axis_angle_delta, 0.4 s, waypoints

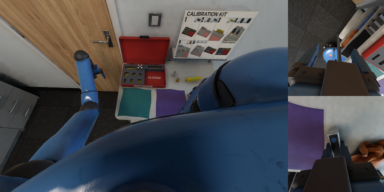R 227 -502 33, 0 0 -100, -10 -99 0, 26. L 632 148 116, 0 0 -100, 0 -100 0, 94. Base. Head -22 66. Camera 85 -22 775, 38 -15 -91, -37 -93 0

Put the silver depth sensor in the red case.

right position: 0.6 0.0 6.0; rotation: -0.87 -0.49 0.02 12.7; gripper: 1.7
left position: 0.0 0.0 0.0
base: 0.0 0.0 0.0
